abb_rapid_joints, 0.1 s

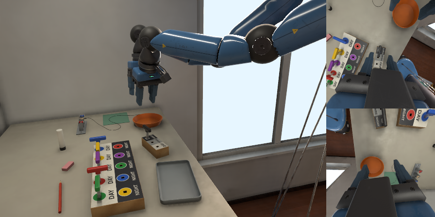R joints 16 42 70 7 -111 -124, 649 -348 183, 5 10 -99, 93 35 8, 74. L joints -33 55 45 11 -84 -35, 642 -198 190, 12 -30 -95, -93 -36 0, 40. Torso joints 678. Camera 689 656 450, -12 -94 -33, -99 14 -4
T_ROB_R: MoveAbsJ [15.5,42.2,70.2,6.8,-111.1,-123.6], vmax, fine, tool0;
T_ROB_R: g_MoveTo 74.0;
T_ROB_L: MoveAbsJ [-32.9,55.2,44.5,11.0,-84.3,-35.4], vmax, fine, tool0;
T_ROB_L: g_MoveTo 40.4;
Set_torso [677.6];

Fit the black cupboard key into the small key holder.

T_ROB_R: MoveAbsJ [15.6,42.4,70.7,6.9,-111.8,-123.6], vmax, fine, tool0;
T_ROB_L: MoveAbsJ [-32.9,55.1,45.2,11.0,-85.0,-35.2], vmax, fine, tool0;
Set_torso [651.5];
